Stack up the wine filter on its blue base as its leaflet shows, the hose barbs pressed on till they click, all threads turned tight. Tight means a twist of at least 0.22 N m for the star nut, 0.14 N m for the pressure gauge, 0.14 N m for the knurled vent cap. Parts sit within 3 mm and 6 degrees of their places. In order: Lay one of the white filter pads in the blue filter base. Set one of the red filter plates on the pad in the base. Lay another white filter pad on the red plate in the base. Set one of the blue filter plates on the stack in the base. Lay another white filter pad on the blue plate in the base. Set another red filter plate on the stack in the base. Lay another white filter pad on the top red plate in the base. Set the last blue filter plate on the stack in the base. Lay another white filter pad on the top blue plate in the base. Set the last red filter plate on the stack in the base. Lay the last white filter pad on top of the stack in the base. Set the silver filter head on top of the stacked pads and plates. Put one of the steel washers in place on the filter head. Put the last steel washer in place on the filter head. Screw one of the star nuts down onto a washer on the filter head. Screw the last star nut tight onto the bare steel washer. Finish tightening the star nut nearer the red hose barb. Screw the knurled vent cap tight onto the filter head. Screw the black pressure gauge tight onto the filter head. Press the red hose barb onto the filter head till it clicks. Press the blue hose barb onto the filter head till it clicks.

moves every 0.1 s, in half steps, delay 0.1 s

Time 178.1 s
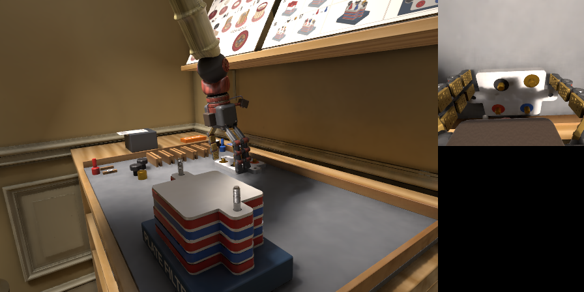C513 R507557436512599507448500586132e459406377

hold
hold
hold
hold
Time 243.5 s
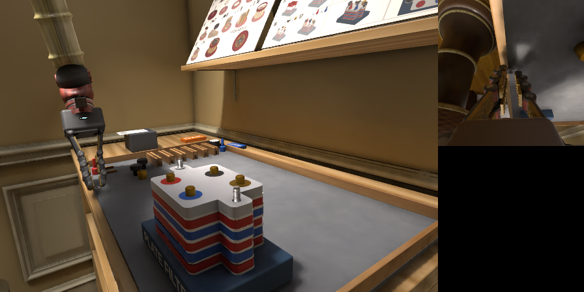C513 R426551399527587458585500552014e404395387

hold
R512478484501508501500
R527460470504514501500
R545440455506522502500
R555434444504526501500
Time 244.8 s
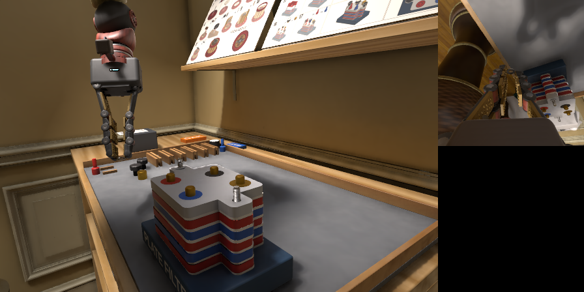C513 R458525368505590457599500512014e436365360

R578466424499522499500
R578470424497522500500
R578474424497524500500
R578476424497524500500
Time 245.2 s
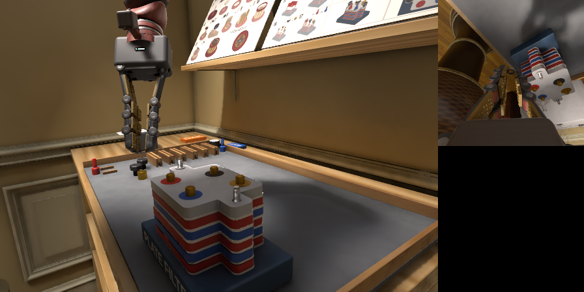C513 R473519353497590457600501495014e448361347

R580480424496524499500
R580482424496524499500
R582488423496526499500
R580492424494528500500
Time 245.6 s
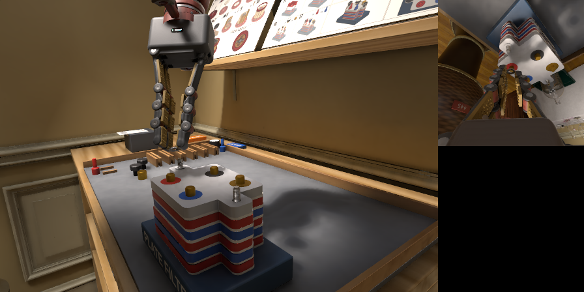C513 R487516339490589456598502480014e457361339

R576498426493530499500
R570502433492530501500
R551506449493524499500
R533510468494516498500
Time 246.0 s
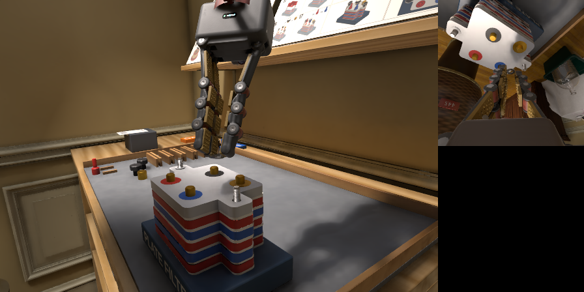C513 R503515324479588457591502459014e469365328

R513506485497508497500
R502502494
hold
hold
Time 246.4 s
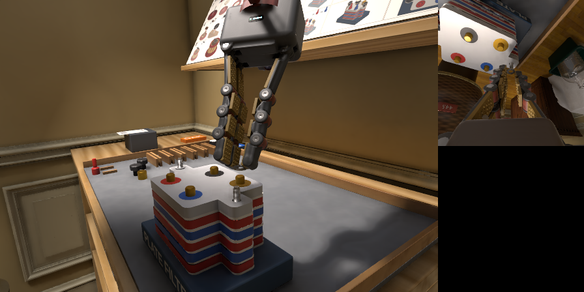C513 R507517319476587456588500452014e473368326

R497502492
R493508483
R492510479
R493506483500500500500
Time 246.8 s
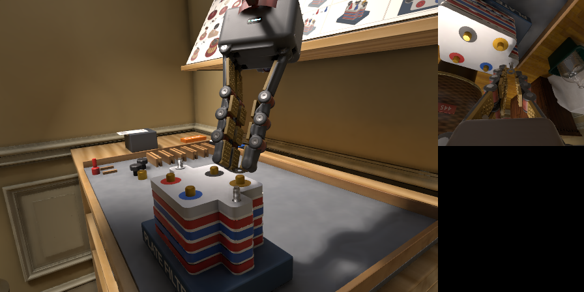C513 R506519318476587456588500452014e474368325

R496502489
hold
hold
hold
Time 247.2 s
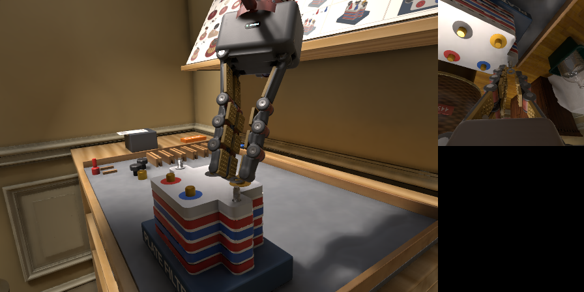C513 R506520316476587456588500452014e474369325

R499498499
R497498500
R497500500
R499502499
R500504497
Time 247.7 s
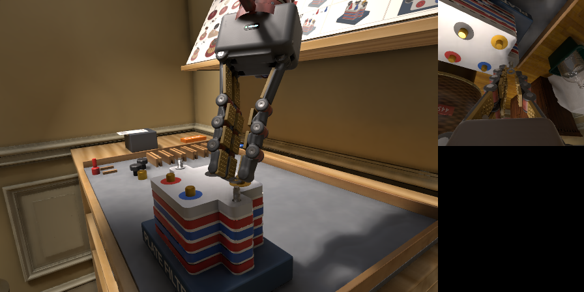C513 R506520317476587456588500452014e474369325

R500504497
R498504496
R498504496
R497506497
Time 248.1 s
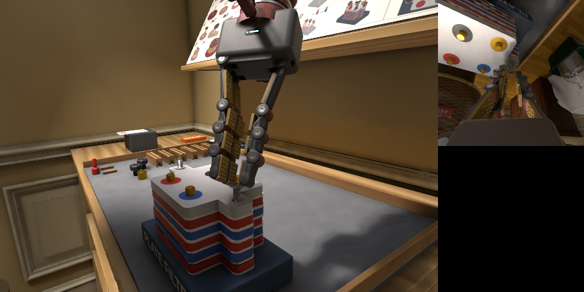C513 R506522317476587456588500452014e475370326

R499506499
R499504499
hold
hold
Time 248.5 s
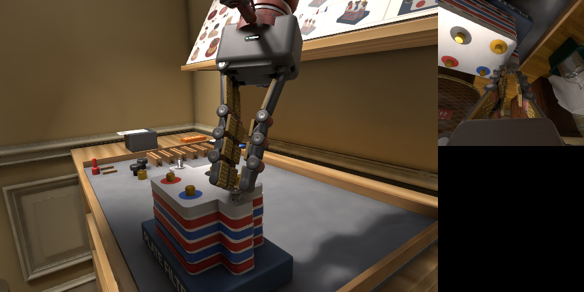C513 R506523317476587456588500452014e475371326

hold
R499498499500500500508
hold
hold
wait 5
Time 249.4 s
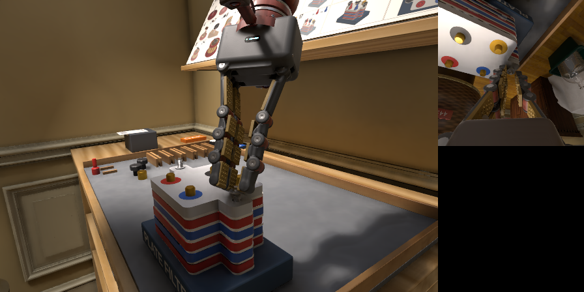C513 R506523317476586456588500452014e475371326

hold
R498496496
R498496496
hold
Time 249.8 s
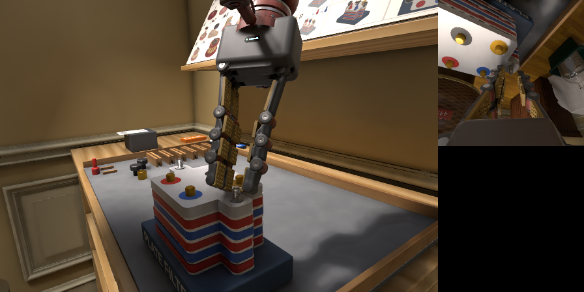C513 R506523317476586456588500452022e475371326

hold
R500476497500500500534
R495456503501498501500
R479454532509490502500
R458468562516480503500
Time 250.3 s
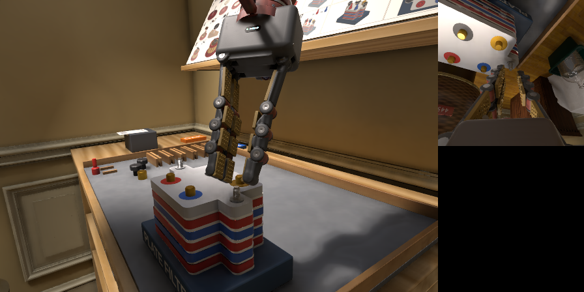C513 R505518318476587456589501453022e472366326

R444480587520474504500
R439488599520472504500
R440498601519474506500
R438504600517476505500
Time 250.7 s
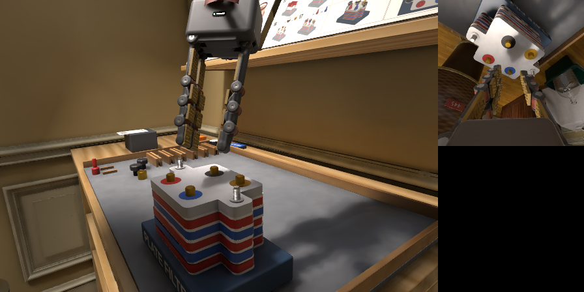C513 R496514333481591463595507469039e464361331

R439508599516478503500
R438510597516480503500
R438514597516480503500
R438518597517480502500
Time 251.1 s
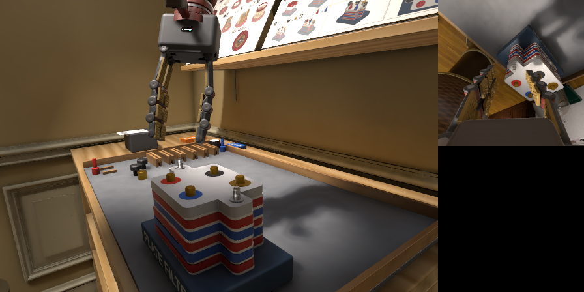C513 R484516355485594470598511485056e455360341

R438520597516480500500
R439522599514480502500
R439526599514480502500
R441528600516480500500
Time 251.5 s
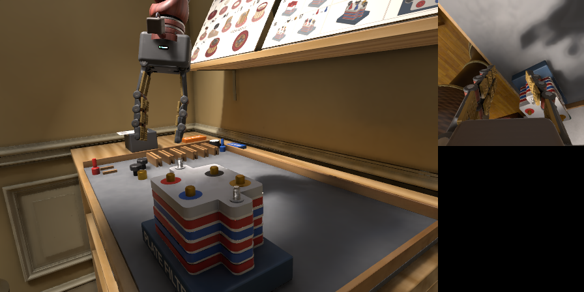C513 R471521378489597477599512503056e445364354

R441530597514480499500
R441530597514480499500
R441532597514478499500
R441534597514478499500
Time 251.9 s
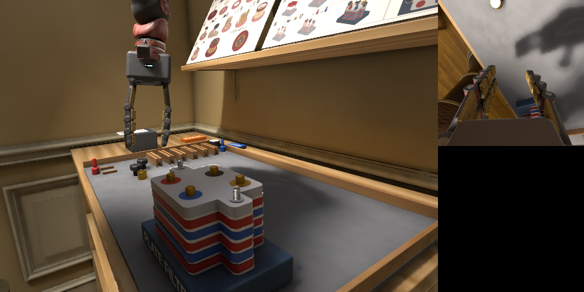C513 R460527396492598483598511517056e439368362

R442538596515476498500
R442540593515474498500
R447540587517474496500
R452536578515474495500
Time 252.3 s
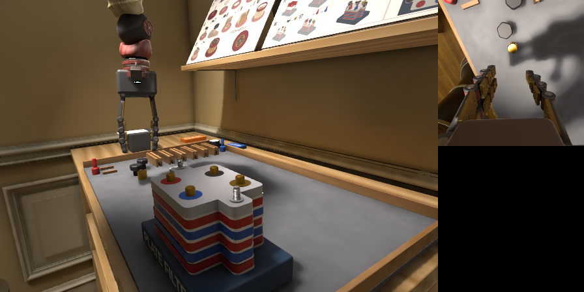C513 R449535416496600491594507534056e430376372

R464530559514478496500
R474522541510484498500
R487510521506492500500
R495502506503496500500
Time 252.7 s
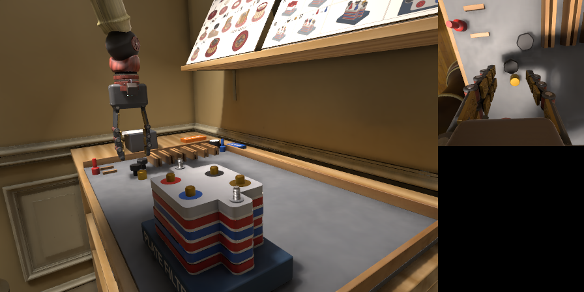C513 R441542430500600498588501548056e424383378

hold
hold
R500506497501496501500
R500518494501490501500
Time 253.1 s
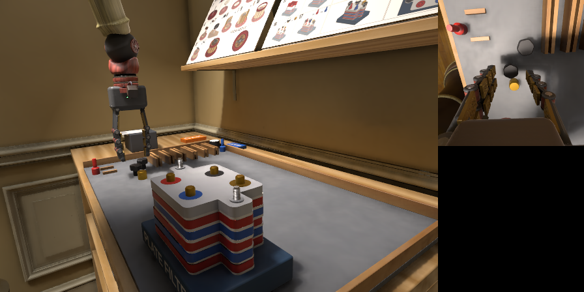C513 R441542431500600500587500550056e424383379

R501524493
R500522497501496499500
R500518497
R498516496
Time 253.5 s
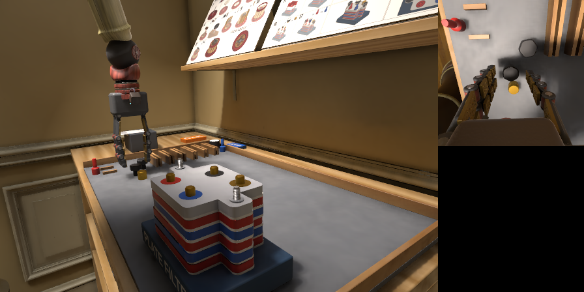C513 R441548431500600500584500554056e425388380

R500508497
hold
hold
R499496499500500500468
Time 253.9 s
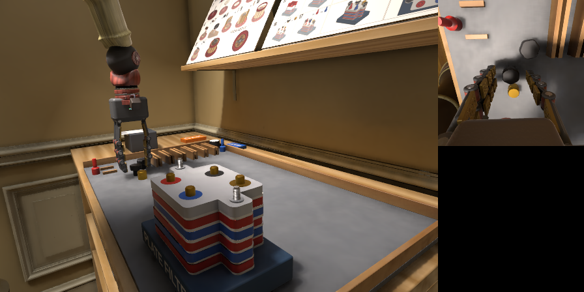C513 R441550430500600500584500554056e425389381

hold
hold
hold
hold
hold
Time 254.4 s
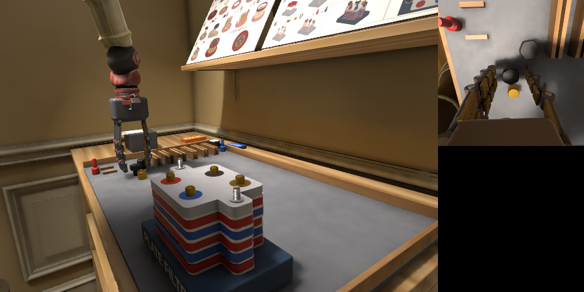C513 R441550431500600500584500554050e425389381

hold
hold
hold
hold
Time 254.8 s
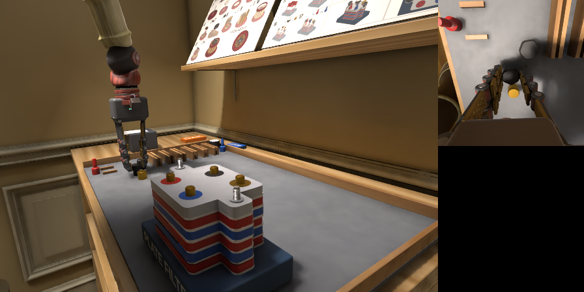C513 R441550431500600500584500554032e425389381

hold
hold
hold
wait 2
R500480497
